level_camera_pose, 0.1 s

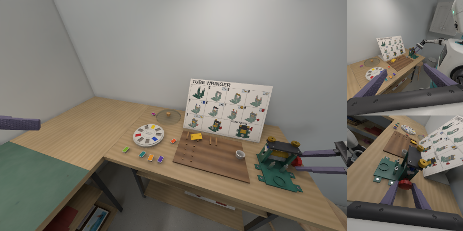R 520 444 281, -66 64 39, 30 -26 92, 46. L -278 146 134, 86 38 35, 46 -25 -85, 128. Base. Camera 488, 0 58 81, 100 0 0
R630611320434564539530474592046 L431536283586538535546475415128 B500500500

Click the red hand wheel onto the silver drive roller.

R626611322433563539528474592036 L430537284586538535546475415128
